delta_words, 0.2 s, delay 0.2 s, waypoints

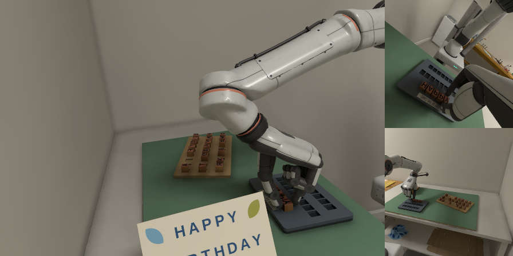R 182 378 536, 4 100 -4, 99 -3 16, 10, tips 21 42 177, 22 84 178, 9 63 89, -14 60 80, -31 60 72. Base. Camera 431, -3 34 94, 100 9 0

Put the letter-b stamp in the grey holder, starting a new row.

R left 4 up 23 away 18 ccw 9 open 16t501490500i499515500m500499510r500498509l501497508 B500500500
